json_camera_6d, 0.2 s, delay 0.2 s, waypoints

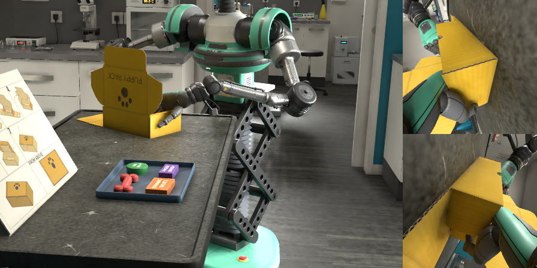R -307 -72 2045, -53 59 -60, 81 14 -57, 0, tips 17 36 107, 19 50 108, 6 45 63, -10 43 56, -22 42 51. L -144 -32 1917, -53 67 -52, 77 13 -62, 14, tips 16 -31 124, 21 -60 125, 4 -60 124, -12 -59 122, -28 -60 109. Base. Camera 484, 2 -97 -25
{"right": {"position": [-0.307, -0.072, 2.045], "rotation": [0.251, 0.792, 0.557, 0.809, 0.145, -0.570], "gripper": 0.000, "thumb": [0.017, 0.036, 0.107], "index": [0.019, 0.050, 0.108], "middle": [0.006, 0.045, 0.063], "ring": [-0.010, 0.043, 0.056], "little": [-0.022, 0.042, 0.051]}, "left": {"position": [-0.144, -0.032, 1.917], "rotation": [0.353, 0.730, 0.586, 0.770, 0.129, -0.625], "gripper": 0.014, "thumb": [0.016, -0.031, 0.124], "index": [0.021, -0.060, 0.125], "middle": [0.004, -0.060, 0.124], "ring": [-0.012, -0.059, 0.122], "little": [-0.028, -0.060, 0.109]}, "base": [0.000, 0.000, 0.000]}

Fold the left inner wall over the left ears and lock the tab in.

{"right": {"position": [-0.308, -0.068, 2.044], "rotation": [0.244, 0.794, 0.556, 0.810, 0.149, -0.568], "gripper": 0.000, "thumb": [0.020, 0.057, 0.093], "index": [0.024, 0.032, 0.093], "middle": [0.006, 0.045, 0.063], "ring": [-0.010, 0.044, 0.056], "little": [-0.021, 0.041, 0.052]}, "left": {"position": [-0.139, -0.025, 1.914], "rotation": [0.402, 0.753, 0.522, 0.763, 0.040, -0.645], "gripper": 0.013, "thumb": [0.016, -0.031, 0.124], "index": [0.021, -0.059, 0.124], "middle": [0.004, -0.060, 0.124], "ring": [-0.012, -0.059, 0.122], "little": [-0.028, -0.059, 0.109]}, "base": [0.000, 0.000, 0.001]}
